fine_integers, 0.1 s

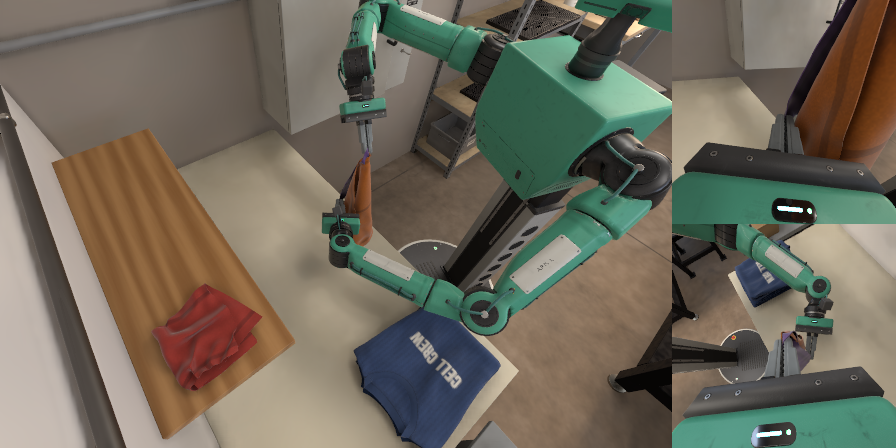R 506 -113 1212, 2 61 -79, 100 -3 0, 3. L 564 -124 989, -30 -93 -21, -95 31 -1, 2. Base. Camera 818 473 1776, -22 -54 -81, -95 31 5
50559,-11350,121194,-18743,-18183,-6361,254,56420,-12360,98858,10934,-15200,9005,190,0,0,0

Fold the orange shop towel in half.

50559,-11356,121212,-18750,-18176,-6364,51,56362,-12416,98853,10940,-15186,8983,0,10,-5,0
